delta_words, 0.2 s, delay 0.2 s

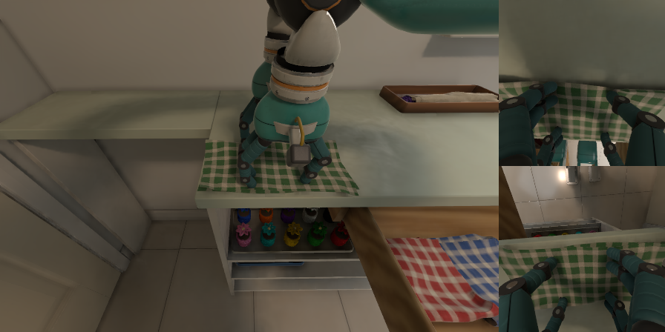R 49 228 212, -2 100 6, -100 -2 1, 73, tips 0 -46 145, 12 44 147, -12 45 147. L 46 228 307, -3 100 -5, 100 3 -2, 73, tips 0 46 146, 12 -44 147, -12 -44 147. Base. Head 0 44. Camera 1046, 0 69 72, 100 0 0

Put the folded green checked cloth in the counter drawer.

R down 2 close 7t500507500i500496500m500495500 L down 2 tipaway 0 close 6t500494499i500505499m500505500 B500500500
